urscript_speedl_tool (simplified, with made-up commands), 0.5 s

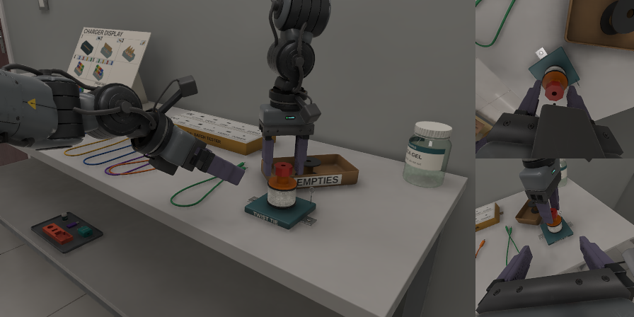R -30 252 605, 69 56 47, 56 0 -83, 94. L 94 291 690, 0 100 0, 99 0 14, 53. Base. Camera 1337, 1 37 93, 100 -2 0

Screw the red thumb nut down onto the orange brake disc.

right: speedl(in_tool([0.000, 0.000, 0.000, 0.00, 0.00, 0.00]), a=5)
right: rq_move(0)
left: speedl(in_tool([0.009, -0.012, -0.063, 0.00, 0.00, 0.00]), a=5)
left: rq_move(3)
set_base([0.000, 0.000, 0.000])
